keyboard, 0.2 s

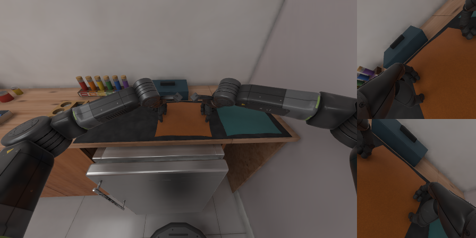R 135 395 444, 0 100 0, -8 0 100, 38, tips 15 20 124, 23 72 125, 6 73 125, -10 40 66, -21 39 59. L -80 395 446, 0 100 1, -8 1 -100, 38, tips 14 -19 125, 24 -72 125, 6 -72 125, -10 -40 66, -21 -39 60. Base. Head 0 36. Camera 415, 0 68 73, 100 0 0

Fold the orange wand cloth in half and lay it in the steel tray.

R> x18 index 0 -1 0 middle 0 -1 0 L> s1 x19 index 0 2 0 middle 0 2 0
